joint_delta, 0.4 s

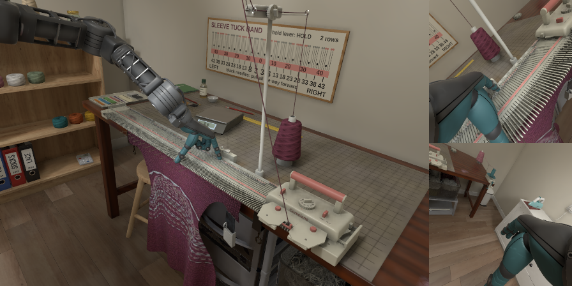R joints -19 48 54 122 67 -94 -4, 369 -543 1006, 0 0 -100, 100 0 0, 96, tips 15 -12 123, 21 106 124, 4 106 125, -13 107 122. L joints 72 62 -96 101 37 -62 86, 575 354 799, 1 0 -100, -89 -46 -1, 89, tips 13 31 114, 20 -107 124, 5 -40 64, -10 -38 59. Torso joints 463. Base. Camera 642 -410 1224, -3 90 -43, 100 6 6

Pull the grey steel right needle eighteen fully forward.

R500499500500500500500500 L502500483565476456553499t500500500i501502501m500501501r500500500 B500500500
